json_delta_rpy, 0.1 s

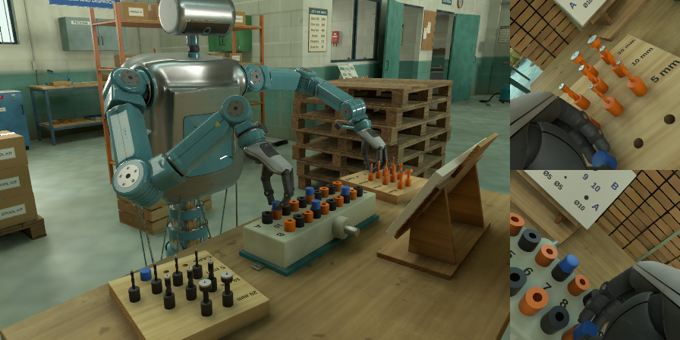R 535 -150 916, 0 0 -100, 100 -3 0, 11, tips 14 33 124, 24 59 125, 7 61 125. L 470 466 848, -1 0 -100, -99 11 1, 13, tips 15 -33 124, 23 -61 125, 6 -60 125. Base. Camera 1074 -812 1238, -65 71 -28, 74 67 -2

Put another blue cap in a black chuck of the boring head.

{"right": {"grip": 0.00}, "left": {"grip": 0.00, "thumb": {"thumb_x": 0.1, "thumb_y": 1.3, "thumb_z": 0.1}, "index": {"index_x": -0.3, "index_y": -1.2, "index_z": 0.1}, "middle": {"middle_x": 0.0, "middle_y": -1.1, "middle_z": 0.3}}}
